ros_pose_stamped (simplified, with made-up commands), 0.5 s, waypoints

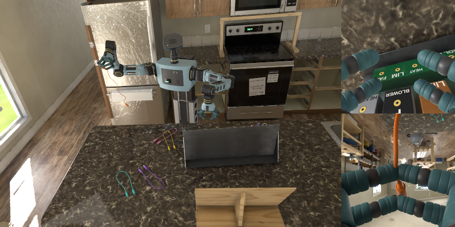R 480 -366 484, 79 22 -58, -26 96 0, 0, tips 19 -4 108, 19 5 108, -19 4 105, -19 -6 105. L 488 433 220, -1 -1 -100, -15 99 -1, 35, tips 19 26 110, 19 -26 110, -19 -26 111, -19 25 110. Base. Camera 1768 863 1146, -74 -41 -54, -43 90 -8
right_pose: {position: {x: 0.4802, y: -0.3659, z: 0.4843}, orientation: {x: -0.118, y: 0.880, z: 0.062, w: 0.455}}
right_gripper: {position: 0.0000}
right_thumb: {thumb_x: 0.0186, thumb_y: -0.0044, thumb_z: 0.1075}
right_index: {index_x: 0.0186, index_y: 0.0054, index_z: 0.1078}
right_middle: {middle_x: -0.0186, middle_y: 0.0039, middle_z: 0.1048}
right_ring: {ring_x: -0.0186, ring_y: -0.0057, ring_z: 0.1047}
left_pose: {position: {x: 0.4878, y: 0.4331, z: 0.2203}, orientation: {x: 0.075, y: -0.997, z: 0.003, w: 0.007}}
left_gripper: {position: 0.0353}
left_thumb: {thumb_x: 0.0186, thumb_y: 0.0258, thumb_z: 0.1101}
left_index: {index_x: 0.0186, index_y: -0.0257, index_z: 0.1100}
left_middle: {middle_x: -0.0186, middle_y: -0.0257, middle_z: 0.1108}
left_ring: {ring_x: -0.0186, ring_y: 0.0254, ring_z: 0.1096}
base: {forward: 0.0000, left: 0.0000, turn_left: 0.000}

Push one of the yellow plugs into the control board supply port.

right_pose: {position: {x: 0.4790, y: -0.3638, z: 0.4854}, orientation: {x: -0.118, y: 0.880, z: 0.061, w: 0.455}}
right_gripper: {position: 0.0005}
right_thumb: {thumb_x: 0.0185, thumb_y: 0.0076, thumb_z: 0.0970}
right_index: {index_x: 0.0186, index_y: -0.0133, index_z: 0.0901}
right_middle: {middle_x: -0.0186, middle_y: -0.0092, middle_z: 0.0927}
right_ring: {ring_x: -0.0186, ring_y: 0.0080, ring_z: 0.0926}
left_pose: {position: {x: 0.4869, y: 0.4349, z: 0.2200}, orientation: {x: 0.076, y: -0.997, z: 0.004, w: 0.007}}
left_gripper: {position: 0.0349}
left_thumb: {thumb_x: 0.0186, thumb_y: 0.0264, thumb_z: 0.1095}
left_index: {index_x: 0.0186, index_y: -0.0259, index_z: 0.1099}
left_middle: {middle_x: -0.0186, middle_y: -0.0250, middle_z: 0.1103}
left_ring: {ring_x: -0.0186, ring_y: 0.0262, ring_z: 0.1094}
